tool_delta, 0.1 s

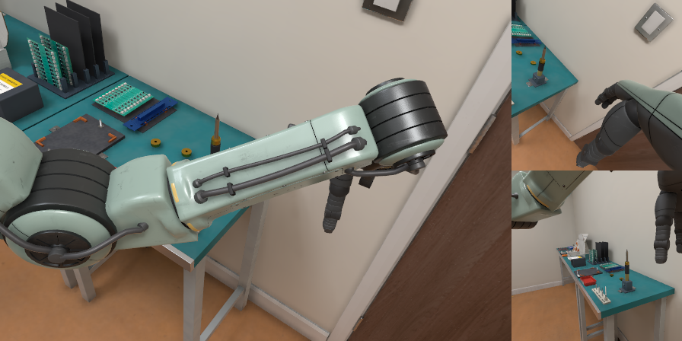R 187 450 441, 0 100 0, 29 0 96, 107, tips 20 -8 149, 30 117 150, 8 121 150, -13 49 80. Camera 702, 9 69 72, 99 -13 0

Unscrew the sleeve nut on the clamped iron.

R535522477500500510482t500510500i500489500m500489500r500500500
